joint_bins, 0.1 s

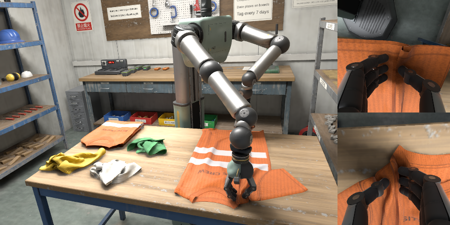R joints 69 29 -136 14 -46 44 -105, 593 -555 818, -1 0 -100, -89 -45 1, 18, tips 0 -18 143, 23 17 145, 0 18 145, -23 18 145. L joints 78 -4 -124 98 -58 -16 38, 326 -45 819, -1 0 -100, 89 46 -1, 18, tips 0 17 143, 23 -19 146, 0 -18 146, -23 -19 146. Torso joints 849. Base. Camera 1010 -1290 1449, -68 66 -33, 71 70 -8

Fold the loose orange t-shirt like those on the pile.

128 128 129 128 127 127 127 0 128 131 126 128 126 127 128 126 127 128 125 127 128 129 128 129 129 127 127 0 128 124 125 128 131 127 128 131 127 128 131 127 128 128 128 128
